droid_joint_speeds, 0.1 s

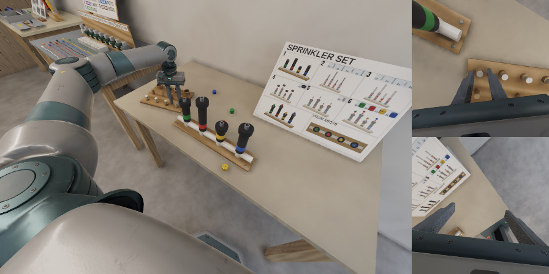R joints 142 40 -128 82 -53 96 -93, 603 -346 418, 0 0 -100, -83 -55 0, 128. L joints 82 59 -86 78 86 -86 -137, 649 513 47, 0 0 -100, -41 91 0, 34. Torso joints 650. Base. Camera 123 37 571, 56 31 -77, 48 -88 0

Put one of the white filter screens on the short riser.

[0.00, 0.00, 0.00, 0.00, 0.00, 0.00, 0.00, 0.00, 0.00, -0.01, 0.00, 0.02, 0.00, -0.01, 0.03, 0.74, 0.000, 0.000, 0.000, 0.00]
